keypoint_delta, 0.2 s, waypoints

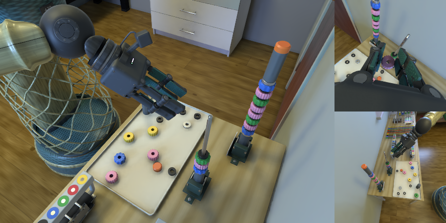R 4 350 336, 76 64 -10, -13 0 -99, 35. Camera 663, -1 75 66, 100 2 0

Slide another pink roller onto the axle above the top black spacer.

R560451452499498486500498506
